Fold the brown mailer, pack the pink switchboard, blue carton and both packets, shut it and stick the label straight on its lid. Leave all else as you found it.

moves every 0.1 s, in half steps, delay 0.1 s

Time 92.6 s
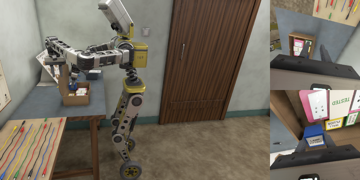C525 R377654577475597496517500402053e402593651 L379606513501600500402501483036e436567473

R499542503
R501518502
R501506502500500500510
R500502500500500500509
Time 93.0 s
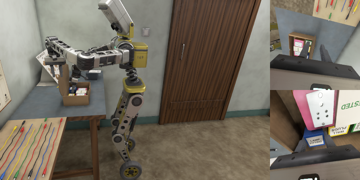C525 R377661577474597495518500402058e404598650 L379606513501600500402501483036e436567473

R503494501
R512452502
R519410505e487460516
R520400512499494503500e486450525 L500500500
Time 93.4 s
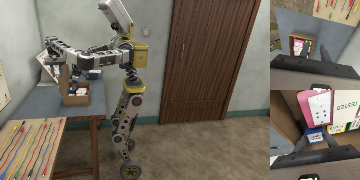C525 R378654577474596495518500402062e403597651 L379606513501600500402501483036e436567473

R516410518496486506500
R507434528491474510500
R498456537487464516474
R493466543486458518500
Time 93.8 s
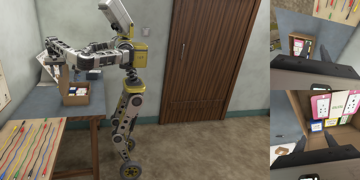C525 R381637582470594486532496405062e403588660 L379606513501600500402501483036e436567473

R493470543486456518500
R493472542486458518500
R493472542484458519500
R493474542483456517500
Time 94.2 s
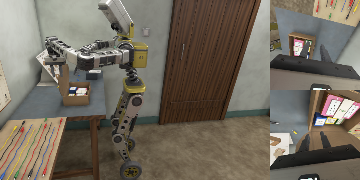C525 R379630592464586465561493421036e412584679 L379606513501600500402501483036e436567473

R493474542485456517500
R489476539483458517500
R487478537482458516500
R482482537482458514500
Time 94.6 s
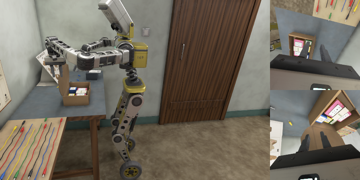C525 R378625600469576443584494446036e426579695 L379606513501600500402501483036e436567473

R479484534481458512500
R473488530480458510500
R466492528480456508500
R463496525477456507500
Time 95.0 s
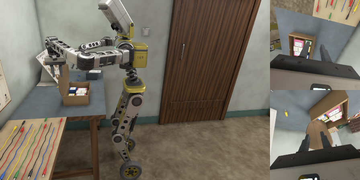C525 R372622608484564425597496476036e433578699 L379606513501600500402501483036e436567473

R460496524476456505500
R458498523475456503500
R458498523475458503500
R472500515484474504500
